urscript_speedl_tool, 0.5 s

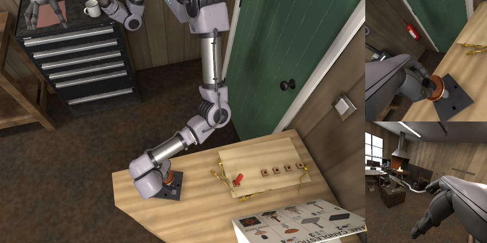R -519 562 777, 1 83 -56, -70 -40 -60, 96, tips 15 -12 123, 26 105 124, 5 106 125, -16 106 122, -40 102 103. L -85 937 313, -1 100 1, -21 0 -98, 21, tips 15 -29 124, 22 -66 125, 5 -64 124, -12 -43 56, -28 -40 51. Base. Camera 1100, -1 85 52, 100 1 0

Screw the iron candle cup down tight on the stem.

speedl(in_tool([0.000, 0.000, 0.000, 0.00, 0.00, 0.00]), a=5) # right
rq_move(0) # right
set_thumb([0.000, 0.000, 0.000]) # right
set_index([0.000, 0.000, 0.000]) # right
set_middle([0.000, 0.000, 0.000]) # right
set_ring([0.000, 0.000, 0.000]) # right
set_little([0.000, 0.000, 0.000]) # right
speedl(in_tool([0.000, 0.002, 0.002, -0.01, 0.00, -0.15]), a=5) # left
rq_move(190) # left
set_thumb([-0.002, 0.035, 0.010]) # left
set_index([0.002, -0.020, 0.005]) # left
set_middle([0.000, -0.015, 0.005]) # left
set_ring([0.000, 0.000, 0.000]) # left
set_little([0.000, 0.000, 0.000]) # left
set_base([0.000, 0.000, 0.000])
